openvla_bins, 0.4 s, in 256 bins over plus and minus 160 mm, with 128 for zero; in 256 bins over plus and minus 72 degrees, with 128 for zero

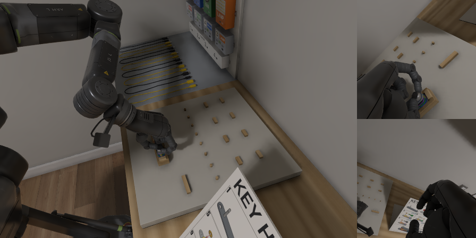R -178 -182 170, 11 71 70, 99 -9 -8, 11, tips 18 29 106, 17 65 108, 6 44 74, -10 40 66, -21 39 60. L -50 85 586, 12 70 71, -99 15 1, 0, tips 9 -36 106, 26 -57 108, 7 -45 70, -9 -41 63, -22 -40 57. Base. Camera 533, -12 -70 -70

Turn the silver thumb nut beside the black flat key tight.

128 128 128 128 128 128 30 128 128 128 128 128 128 128 128 128 128 128 128 128 128 128 128 128 128 128 128 128 17 131 132 127 125 123 127 128 128 128 128 128 128 128 128 128 128 128 128
